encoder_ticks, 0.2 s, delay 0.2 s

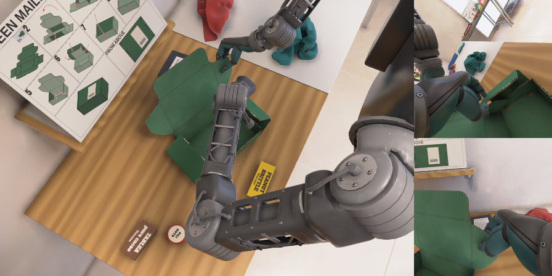R joints 66 52 -115 111 -8 -43 149, 485 -134 169, 19 56 -81, 94 -33 -1, 0, tips 15 40 123, 19 53 125, 4 50 123, -12 48 121. L joints 40 26 -81 98 47 -43 -39, 399 -69 136, 35 -4 -93, 21 98 3, 18, tips 17 -39 120, 23 -73 125, 6 -71 123, -10 -40 63. Torso joints 553. Base. Camera 161 483 1138, 23 -36 -91, -88 -47 -4
2799,2636,740,3308,1959,1556,3739,0,15,40,123,19,53,125,4,50,123,-12,48,121,2499,2339,1125,3166,2581,1562,1606,18,17,-39,120,23,-73,125,6,-71,123,-10,-40,63,553,0,0,2048

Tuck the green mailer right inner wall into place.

2799,2635,740,3308,1959,1555,3739,0,15,66,110,20,34,116,5,42,119,-12,47,120,2532,2352,1120,3180,2596,1496,1600,38,15,-21,124,24,-73,125,7,-73,125,-10,-40,66,553,0,0,2048
